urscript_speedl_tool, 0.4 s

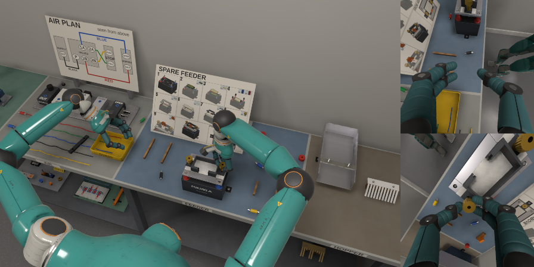R 49 1035 708, 0 100 0, -41 0 91, 15, tips 0 -15 145, 12 17 146, -12 17 147. L -314 1009 809, 61 78 -16, -25 -1 -97, 37, tips 0 27 145, 12 -27 147, -12 -26 147. Base. Camera 2054, -2 77 64, 100 3 0

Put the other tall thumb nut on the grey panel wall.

speedl(in_tool([0.000, 0.001, 0.020, 0.00, 0.00, 0.00]), a=5) # right
rq_move(254) # right
set_thumb([0.000, 0.000, 0.000]) # right
set_index([0.000, 0.000, 0.000]) # right
set_middle([0.000, 0.000, 0.000]) # right
speedl(in_tool([0.000, 0.000, 0.000, 0.00, 0.00, 0.00]), a=5) # left
rq_move(181) # left
set_thumb([0.000, 0.000, 0.000]) # left
set_index([0.000, 0.000, 0.000]) # left
set_middle([0.000, 0.000, 0.000]) # left
set_base([0.000, 0.000, 0.000])
